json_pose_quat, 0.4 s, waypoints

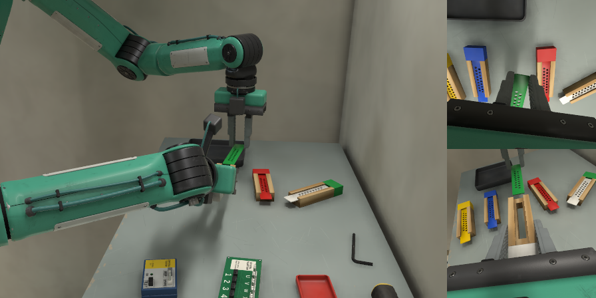R 609 -66 915, 17 87 -46, 98 -19 1, 39. L 648 132 923, 1 0 -100, 98 -19 1, 24. Camera 667 -887 1304, -5 93 -37, 100 6 2
{"right": {"position": [0.609, -0.066, 0.915], "rotation": [0.328, -0.658, -0.547, -0.401], "gripper": 0.039}, "left": {"position": [0.648, 0.132, 0.923], "rotation": [0.004, 0.771, 0.637, 0.001], "gripper": 0.024}}

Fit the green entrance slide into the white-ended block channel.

{"right": {"gripper": 0.029}, "left": {"position": [0.645, 0.123, 0.923], "gripper": 0.000}}
